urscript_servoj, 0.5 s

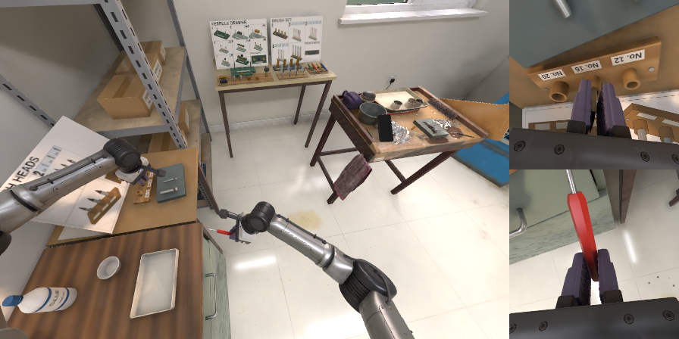R joints 45 9 -74 91 69 -70 -33, 388 130 760, -23 52 -82, 96 25 -11, 13. L joints 62 73 -74 93 69 -84 107, 481 542 861, 1 22 -97, -100 8 1, 11. Torso joints 293. Base. Camera 231 17 1433, 57 13 -81, 23 -97 0
servoj([0.7789, 0.1598, -1.2842, 1.5881, 1.1990, -1.2223, -0.5783]) # right
rq_move(221) # right
servoj([1.0899, 1.2658, -1.3002, 1.6193, 1.2028, -1.4615, 1.8660]) # left
rq_move(225) # left
set_torso([0.293])
set_base([0.000, 0.000, 0.0000])

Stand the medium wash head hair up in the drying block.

rq_move(254) # right
servoj([1.0794, 1.2620, -1.3029, 1.6134, 1.1982, -1.4482, 1.8680]) # left
rq_move(173) # left
set_base([0.000, 0.000, 0.0001])
